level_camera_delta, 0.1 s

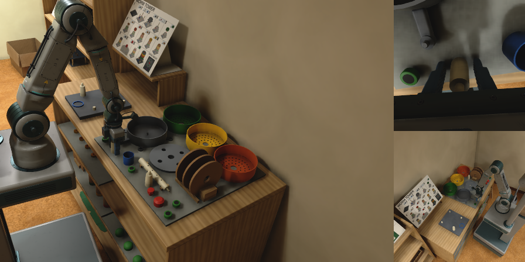R -245 917 1144, 0 100 0, 54 0 -84, 44. Camera 942, 6 57 82, 99 -11 0

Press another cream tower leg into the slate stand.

R500499500500500500471
